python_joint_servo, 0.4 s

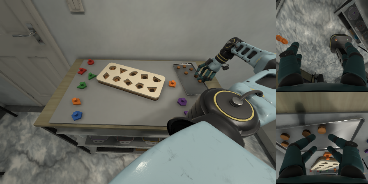R joints 91 112 -106 61 -61 80 -11, 212 -692 60, 26 26 -93, -70 71 0, 30, tips 18 -24 131, 19 23 131, -19 22 131, -19 -22 131. L joints 153 86 -132 109 -79 108 -67, 381 421 247, 0 0 -100, 0 -100 0, 112, tips 19 66 131, 19 -66 131, -19 -66 131, -19 66 131. Torso joints 671. Base. Head -43 51. Camera 107 -53 545, 46 -43 -78, -68 -73 0
right.servo_j([1.586, 1.961, -1.841, 1.071, -1.064, 1.402, -0.191])
right.gripper.move(0.030)
right.move_thumb(0.018, -0.024, 0.131)
right.move_index(0.019, 0.023, 0.131)
right.move_middle(-0.019, 0.022, 0.131)
right.move_ring(-0.019, -0.022, 0.131)
left.servo_j([2.663, 1.497, -2.299, 1.896, -1.385, 1.891, -1.169])
left.gripper.move(0.112)
left.move_thumb(0.019, 0.066, 0.131)
left.move_index(0.019, -0.066, 0.131)
left.move_middle(-0.019, -0.066, 0.131)
left.move_ring(-0.019, 0.066, 0.131)
torso.move(0.671)
base.move(0.000, 0.000, 0.000)
head.move(-0.753, 0.892)

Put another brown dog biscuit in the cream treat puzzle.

right.servo_j([1.600, 1.940, -1.931, 1.050, -1.019, 1.343, -0.224])
right.gripper.move(0.021)
right.move_thumb(0.018, -0.018, 0.131)
right.move_index(0.019, 0.019, 0.132)
right.move_middle(-0.019, 0.018, 0.132)
right.move_ring(-0.019, -0.018, 0.132)
